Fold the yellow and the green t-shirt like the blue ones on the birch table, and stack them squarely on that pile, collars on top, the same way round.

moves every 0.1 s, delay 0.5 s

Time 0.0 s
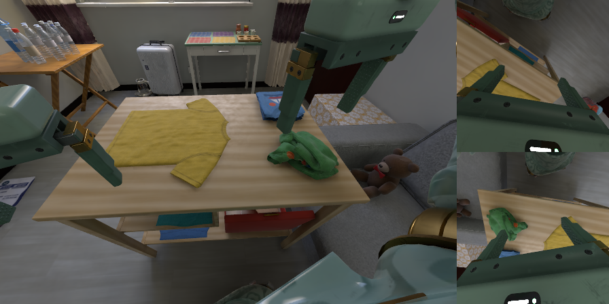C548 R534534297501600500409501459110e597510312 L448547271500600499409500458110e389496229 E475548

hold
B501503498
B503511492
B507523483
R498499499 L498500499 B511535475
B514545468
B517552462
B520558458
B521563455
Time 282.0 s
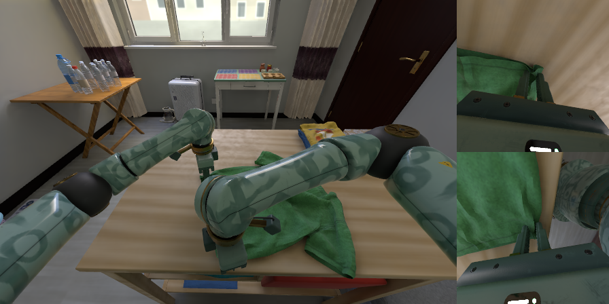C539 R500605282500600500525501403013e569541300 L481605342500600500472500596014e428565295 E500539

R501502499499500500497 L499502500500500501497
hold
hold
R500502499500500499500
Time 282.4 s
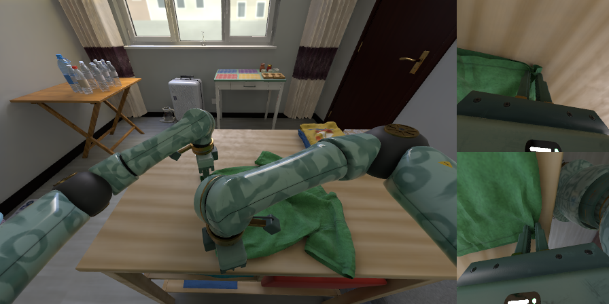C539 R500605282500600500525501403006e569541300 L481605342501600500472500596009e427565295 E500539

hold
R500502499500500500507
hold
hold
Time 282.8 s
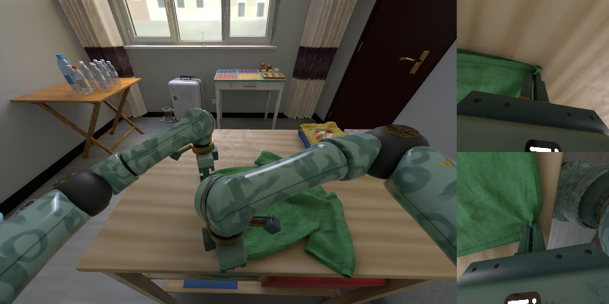C539 R500605282499600500525500403004e569541300 L481605342500600500472500596005e428565295 E500539

hold
hold
hold
hold
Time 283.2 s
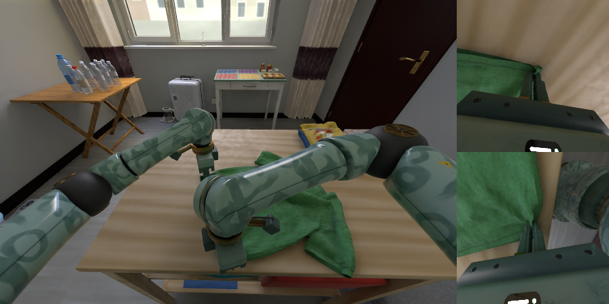C539 R500605282500600501525501403004e569541300 L481605342500600500472500596005e428565295 E500539

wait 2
R500499499499500499504 L499500500500500500497
R499497499 L499498500
R498495499500500500500 L498496501
R498493499 L498493501
R497492499 L499492501
R496492499 L499492501501500500504
R496494500 L498494502
R495496500500501500500 L497496502500501500500
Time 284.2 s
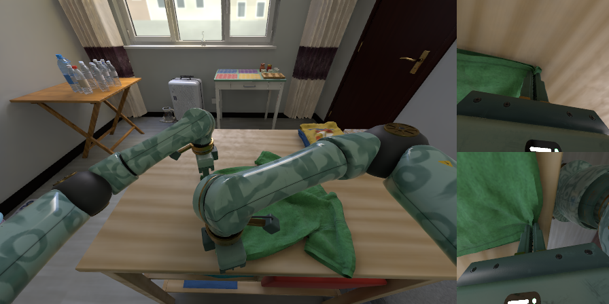C539 R500605282500600500525500403004e569540300 L481605341500600499472501596004e428564295 E500539

R494497500500502500500 L497498502500503500500
R492498500500503500500e494502501 L497498502500504500500
R491499500500504500500 L497498502500504500500
R490499500499504500500 L497498503500504500500
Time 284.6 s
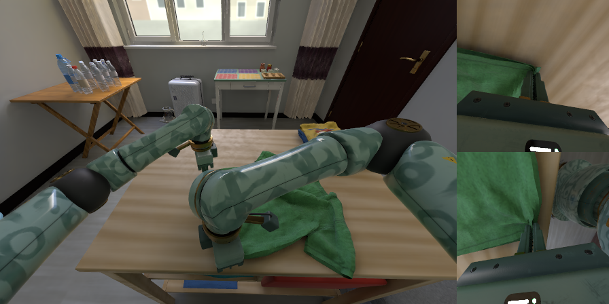C539 R499602282500600500525500403004e568538300 L480602342500600500472500596004e427562296 E500539

R489499500500504500500 L496499503501505500500
R488499500500504500500 L496499503501505500500
R487499500500504500500 L495499503500505500500
R486499500500504500500 L495499503500504501500
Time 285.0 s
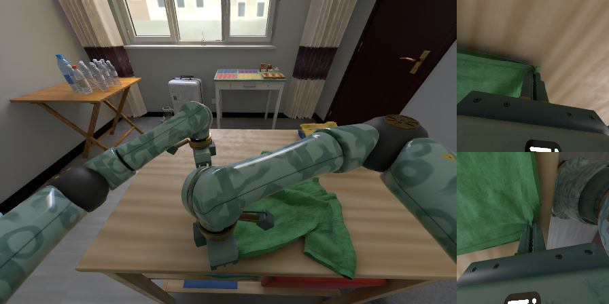C539 R496601283500600501522501403004e565537300 L479601343500600500475500597004e427562296 E500539

R485499500500504500500 L495499503500504501500
R485499501500504500500 L495499503500505500500
R484499501500504500500 L495499503500505500500
R484499501500504501500 L495499503501504500500
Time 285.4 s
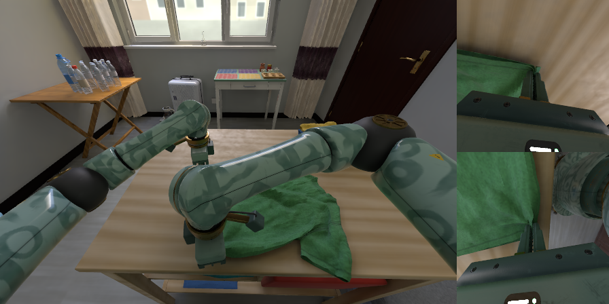C539 R491600283500600500516500401004e559536300 L477601344501600500482500598004e427562296 E500539

R484499500500503501500 L496499503501504500500
R484500500500503500500 L496499503500504500500
R485500501500503500500 L496499503500503500500
R486499501500503500500 L496499503501503500500e501504499
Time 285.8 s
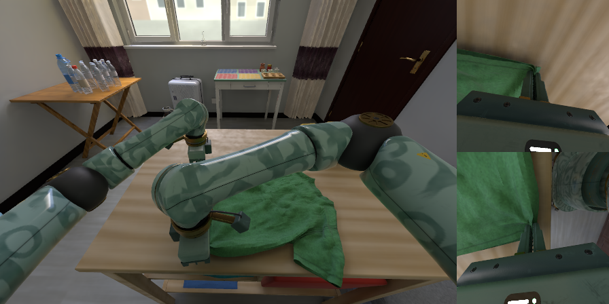C539 R486600284501600500511500401004e554535300 L475600346500600499488501599004e426562296 E500539

R487499500 L496500502501503500500
R487499500500502501500 L496500502500503500500
R489500500499502501500 L497499502500502500500
R491500500499502500500 L498499502500502500500
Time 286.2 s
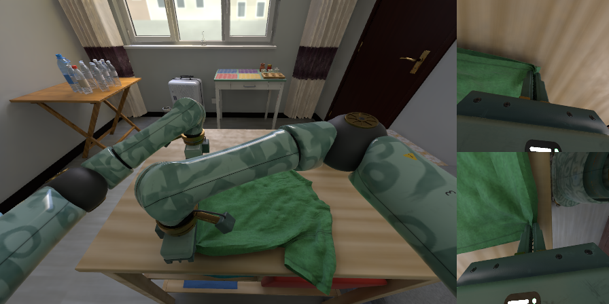C539 R479600284500600500506500400004e548535299 L474600347500600499494501600004e426562296 E500539

R495500499
hold
R500499499
hold
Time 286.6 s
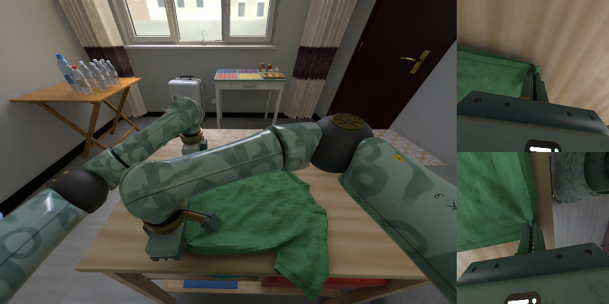C539 R473600285500600501502501400004e542535298 L472600348500600499498501600004e426563295 E500539

hold
hold
hold
hold
